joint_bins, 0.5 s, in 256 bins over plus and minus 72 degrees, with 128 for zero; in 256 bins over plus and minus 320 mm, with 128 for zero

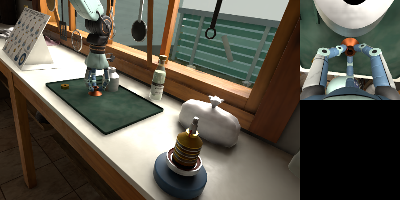R joints -39 30 100 -6 45 122, 379 323 34, -1 0 -100, 19 -98 0, 22, tips 0 -19 147, 16 9 146, -17 10 146. Torso joints 280. Base. Camera 326 -442 351, 34 84 -41, 94 -30 16

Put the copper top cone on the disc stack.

128 127 128 128 130 128 13 128 128 128 128 128 128 128 128 128 128 128 128 128
